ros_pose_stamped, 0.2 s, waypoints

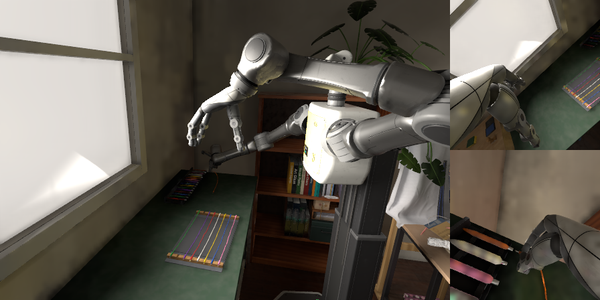R 598 -764 21, 25 -4 -97, -18 -98 -1, 0, tips 18 43 123, 20 58 123, 7 49 68, -11 46 61. L 482 379 548, 0 0 -100, -94 34 0, 104, tips 9 10 133, 25 -112 135, 6 -113 135, -11 -113 131. Base. Camera 451 1007 718, 2 -96 -29, -100 -3 2
right_pose: {position: {x: 0.5978, y: -0.7636, z: 0.0211}, orientation: {x: 0.987, y: -0.091, z: 0.129, w: 0.009}}
right_gripper: {position: 0.0000}
right_thumb: {thumb_x: 0.0183, thumb_y: 0.0428, thumb_z: 0.1226}
right_index: {index_x: 0.0195, index_y: 0.0580, index_z: 0.1234}
right_middle: {middle_x: 0.0074, middle_y: 0.0486, middle_z: 0.0681}
right_ring: {ring_x: -0.0108, ring_y: 0.0464, ring_z: 0.0612}
left_pose: {position: {x: 0.4819, y: 0.3793, z: 0.5484}, orientation: {x: -0.574, y: 0.819, z: 0.002, w: 0.002}}
left_gripper: {position: 0.1037}
left_thumb: {thumb_x: 0.0088, thumb_y: 0.0100, thumb_z: 0.1331}
left_index: {index_x: 0.0249, index_y: -0.1124, index_z: 0.1349}
left_middle: {middle_x: 0.0065, middle_y: -0.1126, middle_z: 0.1353}
left_ring: {ring_x: -0.0113, ring_y: -0.1133, ring_z: 0.1313}
base: {forward: 0.0000, left: 0.0000, turn_left: 0.000}

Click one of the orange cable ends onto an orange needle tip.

right_pose: {position: {x: 0.5979, y: -0.7634, z: 0.0208}, orientation: {x: 0.988, y: -0.091, z: 0.128, w: 0.009}}
right_gripper: {position: 0.0006}
right_thumb: {thumb_x: 0.0184, thumb_y: 0.0474, thumb_z: 0.1208}
right_index: {index_x: 0.0202, index_y: 0.0542, index_z: 0.1217}
right_middle: {middle_x: 0.0064, middle_y: 0.0476, middle_z: 0.0700}
right_ring: {ring_x: -0.0108, ring_y: 0.0454, ring_z: 0.0622}
left_pose: {position: {x: 0.4821, y: 0.3795, z: 0.5482}, orientation: {x: -0.574, y: 0.819, z: 0.002, w: 0.001}}
base: {forward: 0.0001, left: -0.0001, turn_left: 0.000}
